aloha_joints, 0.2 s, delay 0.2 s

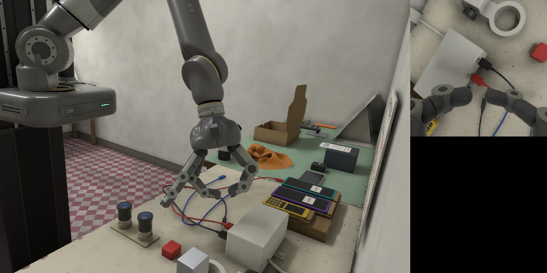R joints -40 39 -41 122 -131 -14 -49, 601 -23 862, 34 -22 -91, -90 -35 -25, 15, tips 0 -20 158, 30 124 158, 0 18 160, -30 125 156. Torso joints 752. Camera 751 -535 1146, -36 89 -28, 92 39 7
[-0.703, 0.689, -0.717, 2.121, -2.290, -0.238, -0.848, 0.10, 0.000, -0.020, 0.158, 0.030, 0.124, 0.158, 0.000, 0.018, 0.160, -0.030, 0.125, 0.156, 0.752]

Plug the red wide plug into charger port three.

[-0.703, 0.696, -0.685, 2.133, -2.469, -0.176, -1.117, 0.10, 0.000, -0.020, 0.158, 0.030, 0.126, 0.156, 0.000, 0.018, 0.160, -0.030, 0.125, 0.156, 0.752]
